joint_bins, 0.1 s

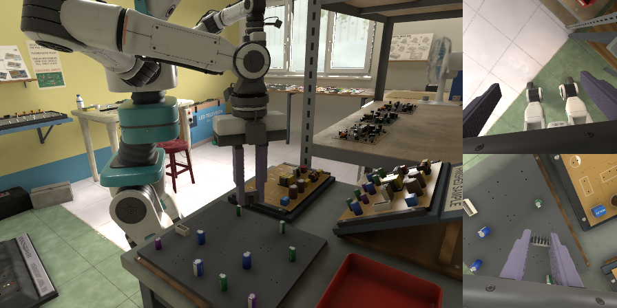R joints 44 112 -56 110 -79 75 -94, 280 -549 946, -1 -1 -100, 100 9 -1, 29. L joints 119 17 -96 86 117 -94 69, 439 39 1118, 0 0 -100, 0 -100 0, 128. Torso joints 375. Base. Camera 170 -1041 1217, 14 93 -34, 99 -16 -4

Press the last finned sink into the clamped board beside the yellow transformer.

124 123 135 131 125 129 175 3 128 128 128 128 128 128 128 255 128 128 128 128
